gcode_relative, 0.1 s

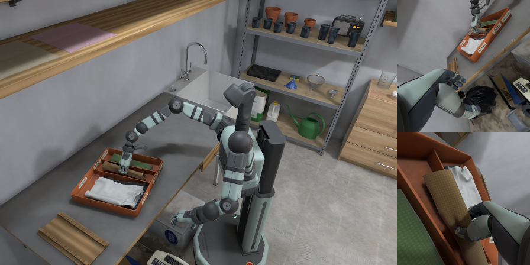R 640 -138 891, 18 -5 -98, 30 95 0, 11, tips 13 30 103, 17 54 105, 3 53 105, -11 50 102. L 366 327 1018, 9 -5 -99, -88 47 -10, 60, tips 12 -3 104, 18 -75 105, 3 -76 105, -11 -76 102. Base. Camera 441 990 2039, -14 -77 -62, -99 16 3

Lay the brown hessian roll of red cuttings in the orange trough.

T1 G91 G1 X0.3 Y-0.1 Z-1.2 A0.0 B0.0 C0.0 S0.0
T2 G91 G1 X0.0 Y0.0 Z0.0 A0.0 B0.0 C0.0 S59.9
